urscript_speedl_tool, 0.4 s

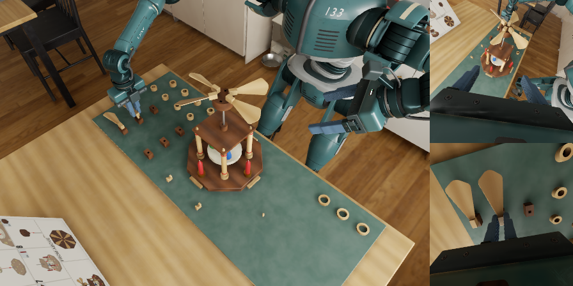R -306 777 741, 1 100 0, 72 -1 69, 11. L 204 496 454, -69 62 38, 47 -1 88, 90. Base. Camera 833, -4 79 61, 100 5 0

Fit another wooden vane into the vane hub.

speedl(in_tool([-0.053, 0.011, -0.127, 0.01, 0.01, -0.14]), a=5) # right
rq_move(255) # right
speedl(in_tool([0.000, 0.000, 0.000, 0.00, 0.00, 0.00]), a=5) # left
rq_move(46) # left
set_base([0.000, 0.000, 0.000])
